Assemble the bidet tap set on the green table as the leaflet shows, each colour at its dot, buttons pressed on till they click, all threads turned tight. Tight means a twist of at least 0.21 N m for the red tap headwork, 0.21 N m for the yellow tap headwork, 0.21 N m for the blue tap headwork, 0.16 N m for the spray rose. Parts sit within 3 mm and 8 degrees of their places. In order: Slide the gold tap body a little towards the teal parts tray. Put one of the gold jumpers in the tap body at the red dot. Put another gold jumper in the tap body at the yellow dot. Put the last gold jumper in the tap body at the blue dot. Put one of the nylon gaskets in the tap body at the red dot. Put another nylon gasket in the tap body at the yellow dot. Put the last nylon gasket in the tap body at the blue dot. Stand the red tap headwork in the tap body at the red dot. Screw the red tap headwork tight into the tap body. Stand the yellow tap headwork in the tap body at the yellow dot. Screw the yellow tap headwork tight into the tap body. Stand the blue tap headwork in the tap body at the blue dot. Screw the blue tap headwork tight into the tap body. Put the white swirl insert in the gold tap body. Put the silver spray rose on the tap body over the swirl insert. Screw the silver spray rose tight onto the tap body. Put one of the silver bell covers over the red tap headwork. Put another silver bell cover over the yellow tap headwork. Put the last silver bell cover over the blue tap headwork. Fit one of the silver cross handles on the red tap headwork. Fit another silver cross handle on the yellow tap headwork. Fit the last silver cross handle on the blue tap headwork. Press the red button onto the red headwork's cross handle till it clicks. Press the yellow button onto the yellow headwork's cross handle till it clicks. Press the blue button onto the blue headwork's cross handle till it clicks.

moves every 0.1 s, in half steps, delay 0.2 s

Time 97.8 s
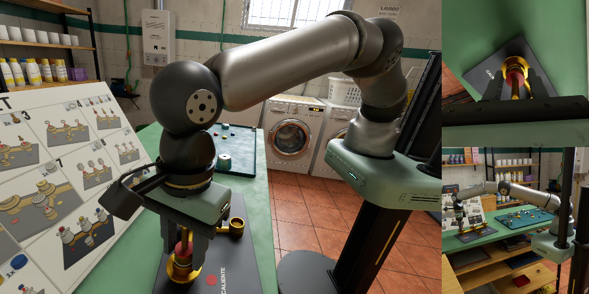C523 R489568302500600500411500545040e562489351

R498500502500448500500
R497500505500410500500
R499500504500396500500
R500500500500394500500
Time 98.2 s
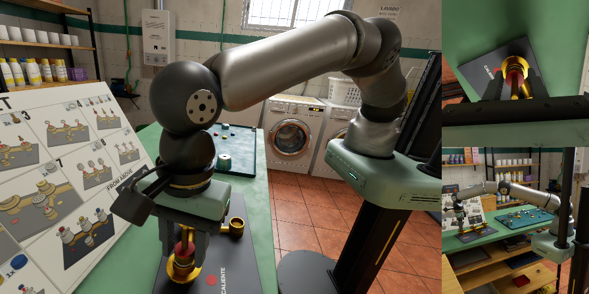C523 R489568302500600500402500520040e562489351

R500500500500392500500
R500500500500392500500
R500498500500392500500
R500500500500392500500
